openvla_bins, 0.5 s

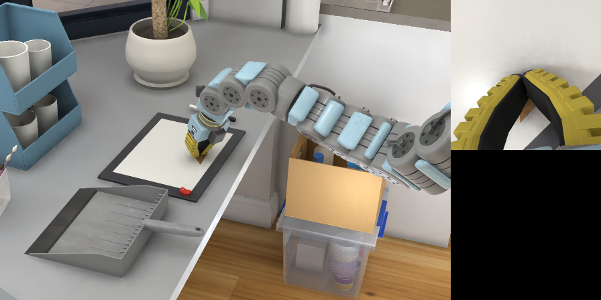R -69 4 1815, -27 57 77, 81 -30 51, 0. Camera 1826, 2 -84 -54

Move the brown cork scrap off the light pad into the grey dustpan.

133 128 128 128 128 128 0
